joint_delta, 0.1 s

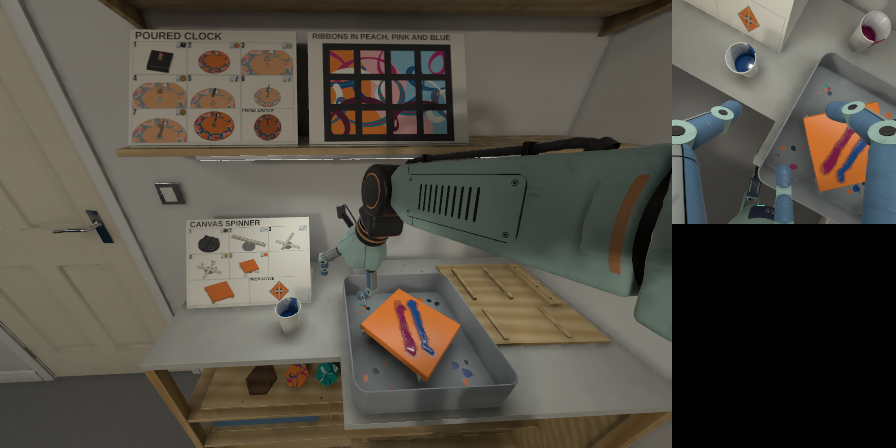R joints -1 -13 106 6 51 105, 435 28 278, 41 9 -91, -24 -95 -21, 90, tips 0 -53 147, 46 27 147, -46 26 146. Torso joints 154. Base. Camera 68 181 613, 84 -28 -47, -32 -95 0

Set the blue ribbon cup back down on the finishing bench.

R506494501501505499501t500499500i501500500m499500500 B500500500
